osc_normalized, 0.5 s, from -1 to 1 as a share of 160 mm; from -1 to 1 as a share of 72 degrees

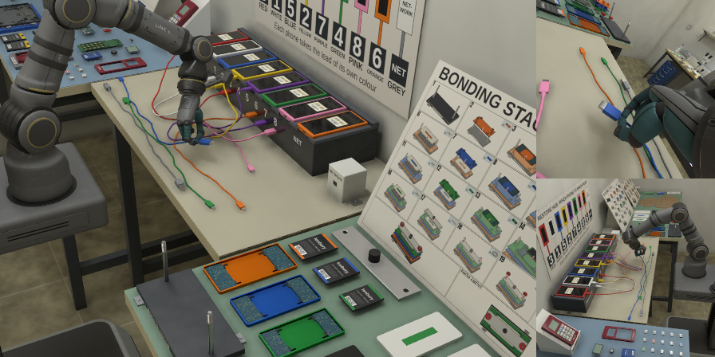R 407 -59 41, 15 -16 -98, -81 -59 -3, 0, tips 15 30 91, 16 42 92, 5 37 53. Base. Camera -94 -1317 802, 41 74 -54, 88 -47 2

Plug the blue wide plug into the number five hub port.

[0.179, 0.385, 0.050, -0.015, 0.002, 0.392, 1.00, 0.000, 0.000, 0.000, 0.000, 0.000, 0.000, 0.000, 0.000, 0.000, 0.000, 0.000, 0.000]
